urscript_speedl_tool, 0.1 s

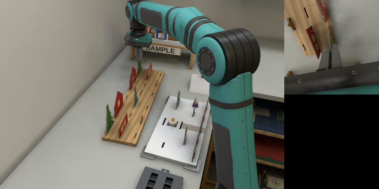R -23 584 1049, 0 100 0, -96 0 27, 2. Camera 1497, -1 60 80, 100 1 0

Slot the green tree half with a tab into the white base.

speedl(in_tool([-0.003, -0.007, -0.053, 0.00, 0.00, 0.00]), a=5)
rq_move(254)
